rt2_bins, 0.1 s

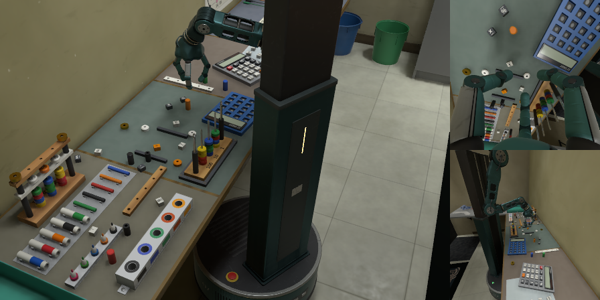R 244 126 179, -1 0 -100, -96 -29 1, 49, tips 0 -33 152, 28 16 152, -28 16 152. Base. Camera -925 877 1008, 61 -47 -63, -61 -80 0

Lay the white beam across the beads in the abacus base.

0 137 123 126 129 129 113 170 128 128 128 128 128 128 128 128 128 128 128 128
